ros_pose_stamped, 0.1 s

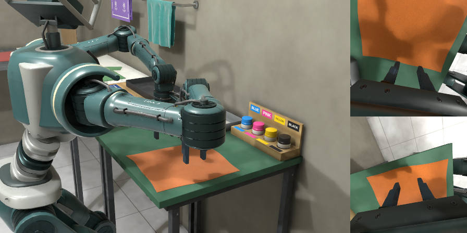R 336 -255 870, 1 1 -100, -100 9 -1, 46. L 349 -53 866, -1 0 -100, -100 8 1, 46. Base. Camera -236 -1079 1387, 49 79 -36, 85 -52 0
right_pose: {position: {x: 0.3359, y: -0.2547, z: 0.8702}, orientation: {x: -0.675, y: 0.738, z: 0.000, w: 0.004}}
right_gripper: {position: 0.0464}
left_pose: {position: {x: 0.3487, y: -0.0527, z: 0.8661}, orientation: {x: 0.679, y: -0.735, z: -0.001, w: 0.004}}
left_gripper: {position: 0.0462}
base: {forward: 0.0000, left: 0.0000, turn_left: 0.000}

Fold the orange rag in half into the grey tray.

right_pose: {position: {x: 0.3365, y: -0.2544, z: 0.8675}, orientation: {x: -0.674, y: 0.738, z: 0.000, w: 0.005}}
left_pose: {position: {x: 0.3493, y: -0.0536, z: 0.8635}, orientation: {x: 0.677, y: -0.736, z: 0.000, w: 0.003}}
base: {forward: 0.0001, left: 0.0001, turn_left: 0.000}
